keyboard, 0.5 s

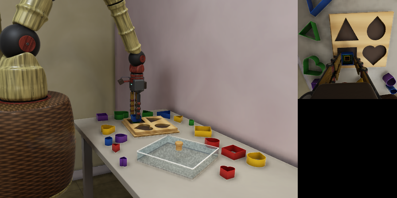R -56 385 1359, 0 100 0, 34 0 -94, 42. Base. Camera 446, 0 22 98, 100 -2 0

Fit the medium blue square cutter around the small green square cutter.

> f10 s1 z15
